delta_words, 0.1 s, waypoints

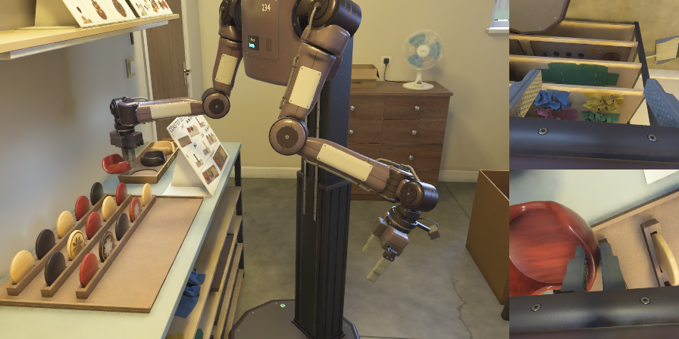R -463 561 1490, 0 100 0, 91 0 -41, 13. L 276 626 934, -45 89 6, -13 0 -99, 110. Base. Camera 696, -1 37 93, 100 2 0

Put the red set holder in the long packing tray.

R left 4 down 10 away 49 cw 22 close 13 L near 1 tipaway 0 B500500500
